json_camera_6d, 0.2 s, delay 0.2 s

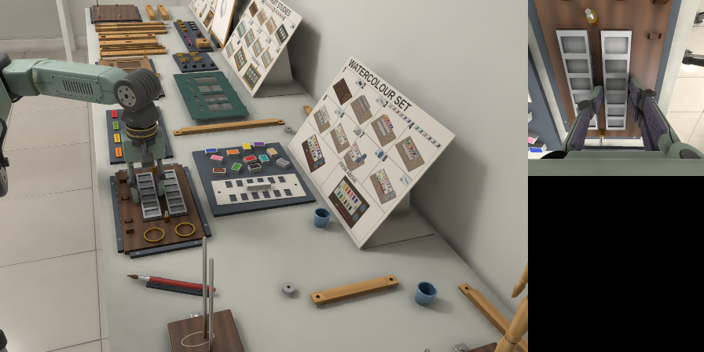R -265 30 1020, -7 81 58, -94 13 -30, 42. Base. Camera 667, 7 -81 -58
{"arm": {"position": [-0.265, 0.030, 1.020], "rotation": [0.320, 0.571, -0.756, -0.945, 0.132, -0.300], "gripper": 0.042}, "base": [0.000, 0.000, 0.000]}

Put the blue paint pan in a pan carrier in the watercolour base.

{"arm": {"position": [-0.259, 0.007, 1.011], "rotation": [0.320, 0.570, -0.757, -0.945, 0.131, -0.300], "gripper": 0.042}, "base": [0.000, 0.000, 0.000]}
